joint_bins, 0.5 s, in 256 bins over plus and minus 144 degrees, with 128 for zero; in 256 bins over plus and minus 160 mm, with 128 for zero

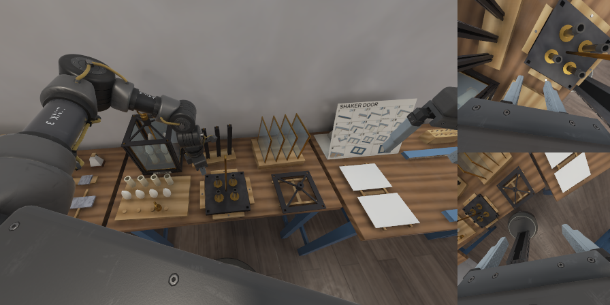R joints -33 140 52 121 -72 37 163, 427 -308 506, 0 0 -100, 0 -100 0, 110. L joints 90 31 -123 105 -54 -9 -71, 488 234 145, 5 -6 -100, -78 -62 -1, 42. Torso joints 935. Base. Head 14 52. Camera 123 19 774, 60 15 -79, 25 -97 0

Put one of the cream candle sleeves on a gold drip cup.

128 128 128 128 128 128 128 255 127 150 127 133 137 125 111 98 128 128 128 128 128 128
